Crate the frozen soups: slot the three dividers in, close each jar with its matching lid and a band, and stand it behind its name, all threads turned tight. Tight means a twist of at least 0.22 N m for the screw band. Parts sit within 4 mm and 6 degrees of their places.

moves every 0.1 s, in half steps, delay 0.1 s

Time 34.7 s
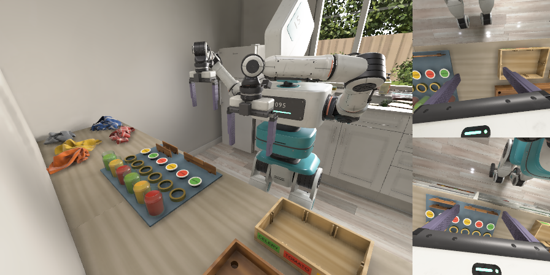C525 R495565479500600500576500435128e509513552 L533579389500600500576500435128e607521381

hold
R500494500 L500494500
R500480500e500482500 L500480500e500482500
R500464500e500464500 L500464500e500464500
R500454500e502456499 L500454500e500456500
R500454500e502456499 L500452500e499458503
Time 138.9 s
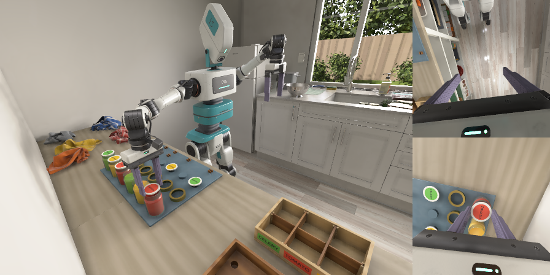C525 R443613384500600500433500426061e430557457 L587563495500600500572500570128e603505568

hold
hold
hold
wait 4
R499500503
hold
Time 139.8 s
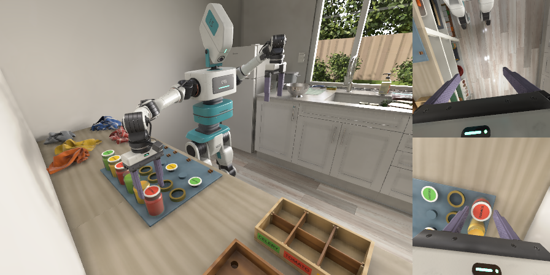C525 R443614384500600500433500426073e430558457 L587563495500600500572500570128e603505568

hold
hold
R500484500
R503468503500502500500
R519462521500516500500
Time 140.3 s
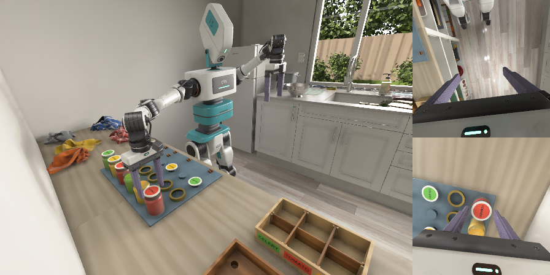C525 R443611385500600500433500426073e430557457 L587563495500600500572500570128e603505568

R538464537500532500507
R559484556500550500500
R573510572500564500500
R578530579502570499500
R578542579501572497500
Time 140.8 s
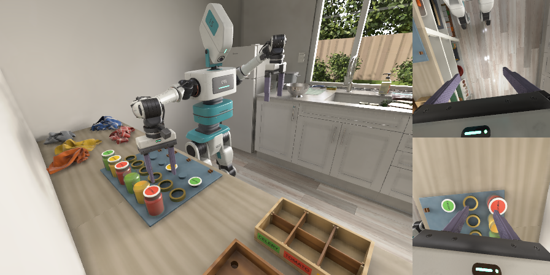C525 R457608399499600499408499461080e420554463 L587563495500600500572500570128e603505568

R573556572501572497500
R569562565501570497500
R559556556501560497500
R546546546501548497500
R531532531501534497500
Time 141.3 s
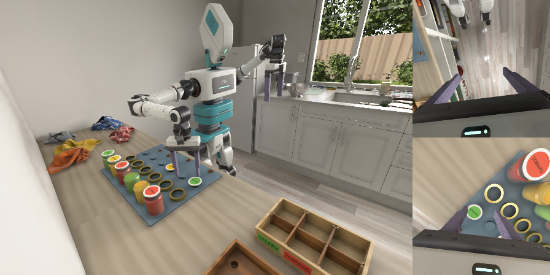C525 R475622417499600499402500522080e418554465 L587563495500600500572500570128e603505568

R520520518502520499500
R510510509502508499500
hold
hold
R499508498
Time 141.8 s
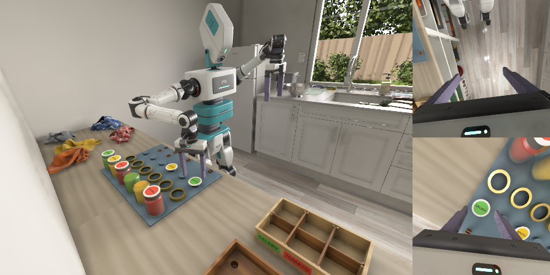C525 R479626421500600500406500535080e418555465 L587563495500600500572500570128e603505568

R499518498
R500524500
R500524500
R499522498
R499518498498500501477
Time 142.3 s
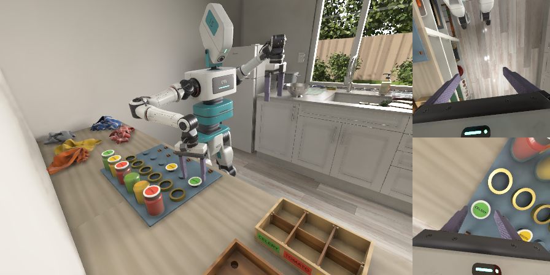C525 R479632420500600500406500535080e419556464 L587563495500600500572500570128e603505568

R500512500
hold
hold
hold
hold
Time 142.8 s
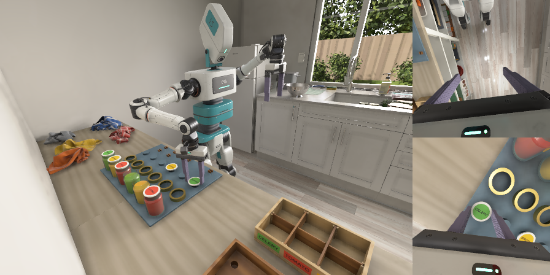C525 R479634420500600500406500535061e419557464 L587563495500600500572500570128e603505568

R500500500500502500494
hold
hold
R498482501
R488462503
R459450510
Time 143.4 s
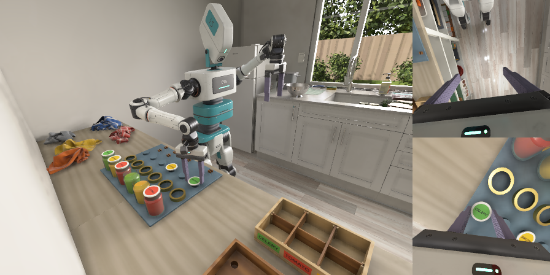C525 R478630420500600499406500535061e418555465 L587563495500600500572500570128e603505568

R426446519502498499500
R401448526e447392562
R387454529e449396578
R382458529e459408583
R382460529e470422583
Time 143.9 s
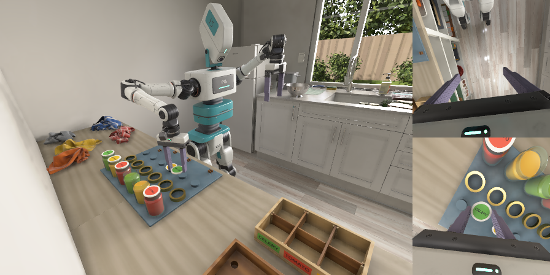C525 R454617426500600500406500535061e404528483 L587563495500600500572500570128e603505568

R382460529e475440583
R382460529e479458579
R388470527e484470569
R400482524e488482556
R427494518e491492536
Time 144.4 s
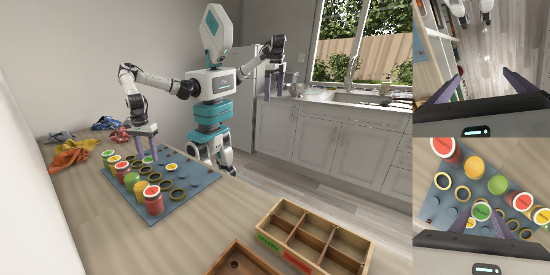C525 R420607435501600500406501535061e399517503 L587563495500600500572500570128e603505568

R457504511
R480506504
hold
hold
hold
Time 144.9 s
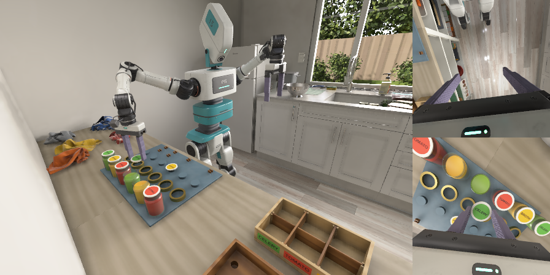C525 R414608436500600500406500535061e398517506 L587563495500600500572500570128e603505568

R497500482
R493502460
R490504435
R486506420
R487512434
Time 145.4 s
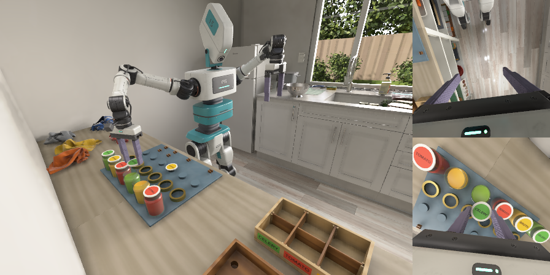C525 R412609423500600501406500535061e400522494 L587563495500600500572500570128e603505568

R492520458
R495522481
R498520494498500501512
R499514498
hold
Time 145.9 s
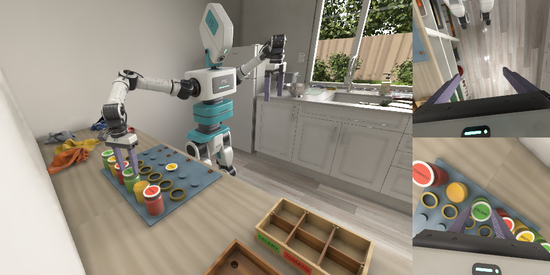C525 R410614417500600500406500535061e402526489 L587563495500600500572500570128e603505568

hold
hold
hold
hold
hold
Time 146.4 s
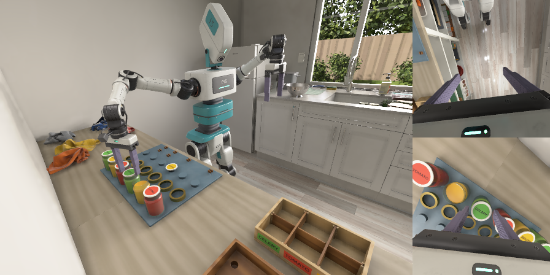C525 R410614417500600500406500535073e401526489 L587563495500600500572500570128e603505568

hold
R500486500
R504470505
R521460520500490500500
R538464537500478500507e490484534
R559484556500466500500
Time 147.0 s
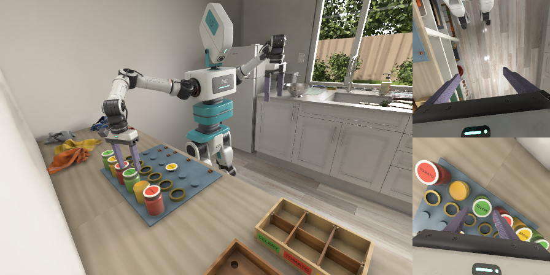C525 R414607420500600500404500529073e400523494 L587563495500600500572500570128e603505568

R573510572500456500500
R577528575500452500500
R576540573502452499500
R573552570502454499500
R567560566502454499500
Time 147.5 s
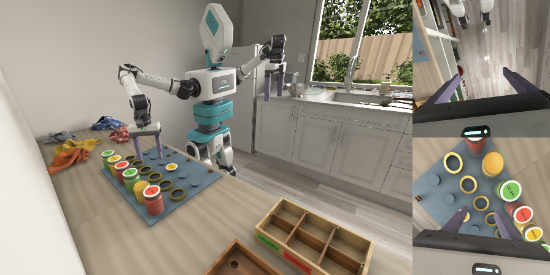C525 R433613440499600499401499487080e399519501 L587563495500600500572500570128e603505568

R559556556501460497500e498514490
R548546546501468497500
R533532530502476499500
R521520520500486500500
R510508509500494500500
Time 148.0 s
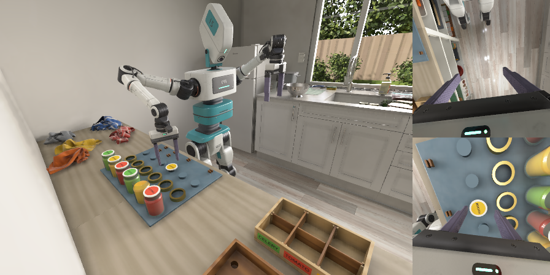C525 R447626453500600500410499456080e399521498 L587563495500600500572500570128e603505568

hold
hold
hold
R500500500
hold
R500506500
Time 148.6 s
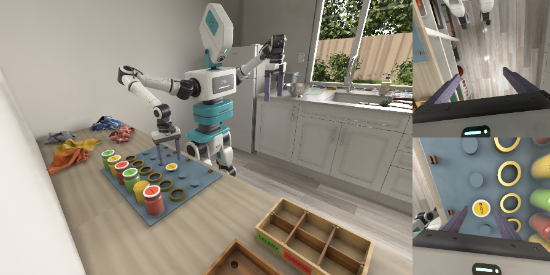C525 R447626453500600500410500456080e399521497 L587563495500600500572500570128e603505568

R500516500
R500522500
R498524501
R500522500
R500520500
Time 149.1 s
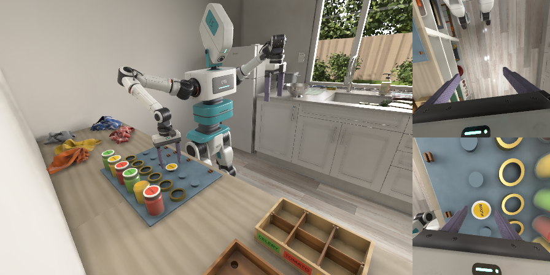C525 R447632453500600500410500456080e400523495 L587563495500600500572500570128e603505568

R500516500500500500477
R499508498
hold
hold
R500500500
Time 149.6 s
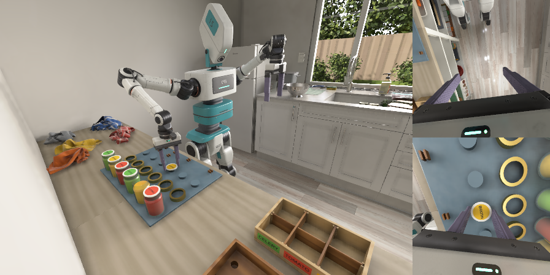C525 R447634453500600500410500456061e400524493 L587563495500600500572500570128e603505568

hold
R500500500500500500494
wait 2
R497482499
R493460494
R479440474
R458428454e492492529
R443426437e492498523
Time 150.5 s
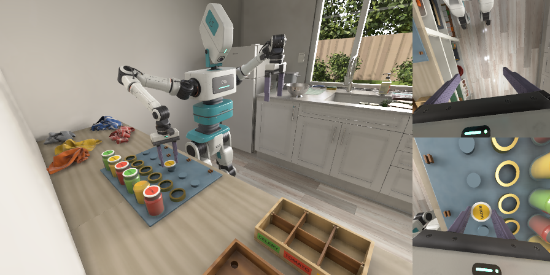C525 R443624449500600500410500456061e399521499 L587563495500600500572500570128e603505568

R434428425e496504506
R429440418500500500500
R428454416
R427476417
R431494422
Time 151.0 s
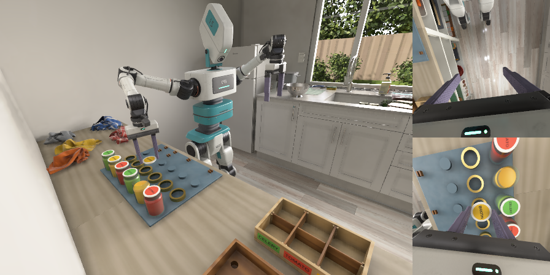C525 R425607427501600501410501455061e399524495 L587563495500600500572500570128e603505568

R449506443
R470508467
R486506486
hold
hold
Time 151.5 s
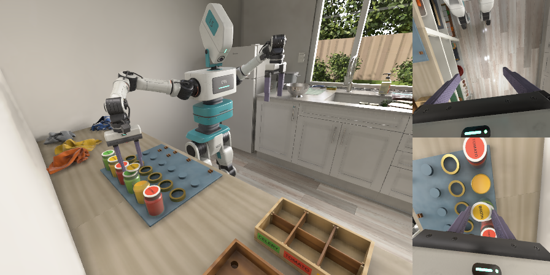C525 R415608416500600500410500456061e401527489 L587563495500600500572500570128e603505568

hold
R510500483
R525502464
R539504446
R547506434
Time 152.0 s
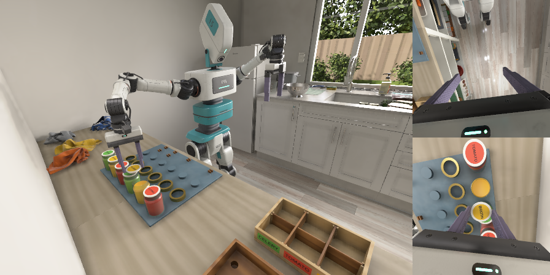C525 R419608411500600500410500455061e404532482 L587563495500600500572500570128e603505568

R539514446
R525520464
R512522482
R504522494498500501512
R500514500
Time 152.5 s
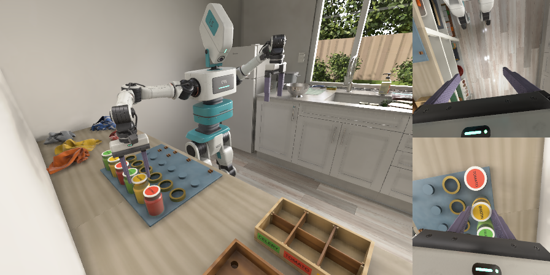C525 R427613401500600500410500456061e409540474 L587563495500600500572500570128e603505568

R500506500
hold
hold
hold
hold
hold
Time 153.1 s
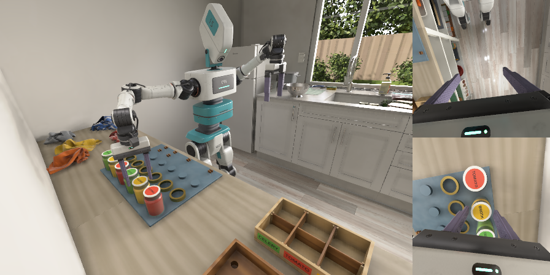C525 R427614401500600500410500456073e409540474 L587563495500600500572500570128e603505568

R500484500 L490506495503494503472
R498468505500498500500 L474512489507486508500
R492458524500486500500e484478524 L455520479511478513500
R487460550502472499510e473460545 L437528471516468519500
R479478579500458500500e461446571 L416536460517456528500
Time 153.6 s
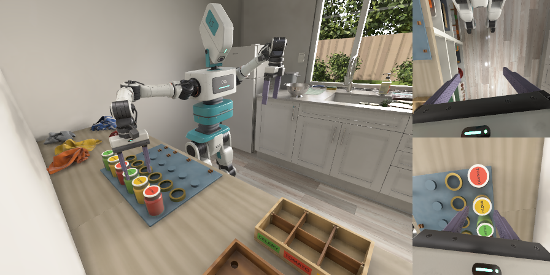C525 R425606406500600500416500446073e405535479 L578567491489599508559500581109e597509559

R473498601500446500500 L399542452518448534500
R471508612502442499500 L390546444516444541500
R472508614502440499500 L385546438512442542500
R472508614502440499500 L386544433507442545500
R472514610502440499500 L387544432501442547500e524552495
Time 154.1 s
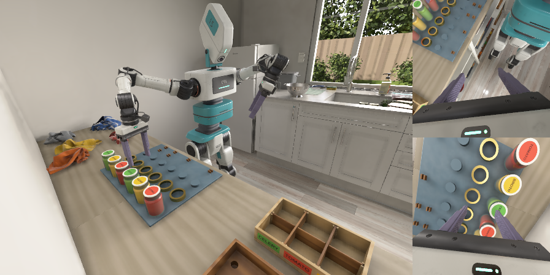C525 R417607436500600499456499410083e396522507 L547580475449586505509499600100e592526546

R476536593502436499500 L389542430497440546500e536548509
R482562569503432501500 L392542427492440544500e537550511
R489574539503442501500 L392540422485440544500e532554511
R496572512502456499500 L398540422481440544500e522558506
R500554500502472499500 L404538426477442539500
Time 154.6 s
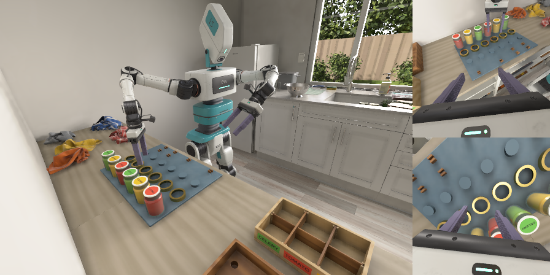C525 R413623452500600500511500401083e393525518 L517592454426556463454499589100e598540546

R499534498500484500500 L411534432475444534500
R500516500500492500500 L427526445474454527500
L445520457478464521500
L462514470484474513500
L478508483488482507500
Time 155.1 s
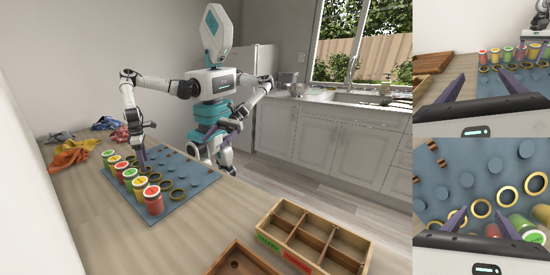C525 R413628452501600500518500402083e393526516 L499599440438529427424499564100e588552540

L491504493
hold
hold
hold
R498510501
R500522500
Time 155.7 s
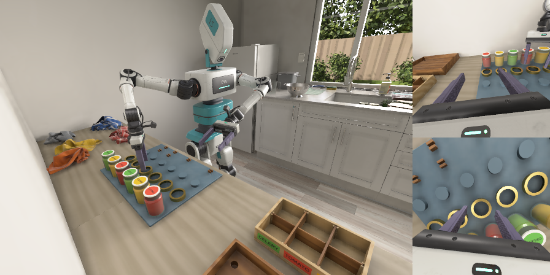C525 R413628452501600500518500402083e393526516 L497600439441526424421500562100e587553539

R501530497
R500534500e497514488
R500528500
R500520500498500501480
R500512500
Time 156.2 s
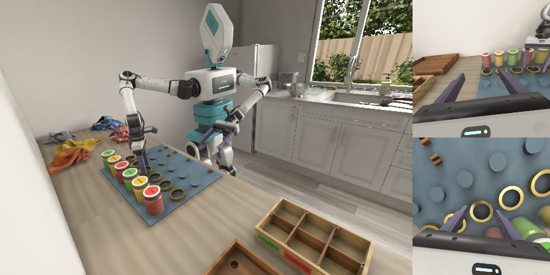C525 R413636452501600500518500402083e392529513 L497599439441526424421500562100e587553539

R500504500
hold
R500500500
hold
hold
R500500500500500500494
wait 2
R500484500500492500500
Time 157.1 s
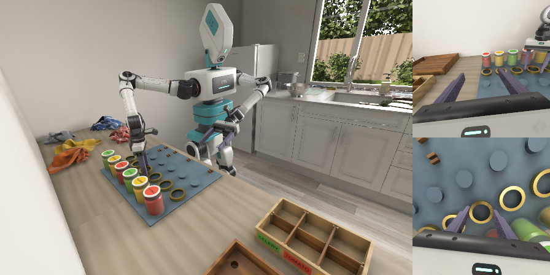C525 R413637452500600499518499402067e392529512 L497600439440526424421500562100e587553539

R500464500500482500500
R499438498503468501500
R497414497503454501500e499488530
R494394496500442500500e500488539
R487388488500436500500e502488527
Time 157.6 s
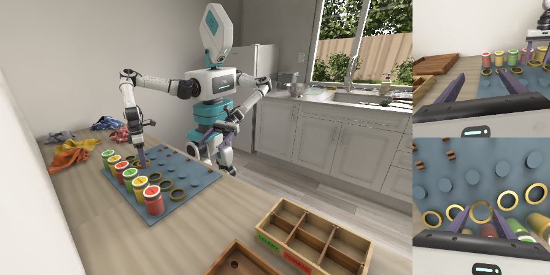C525 R413620451500600500546500411067e393525520 L497600439440526424421500562100e587553539

R456426459502434499500e499506487
R427472430502434499500e496526452
R422500423500440500500
R435510438499446503500
R462514463499458503500
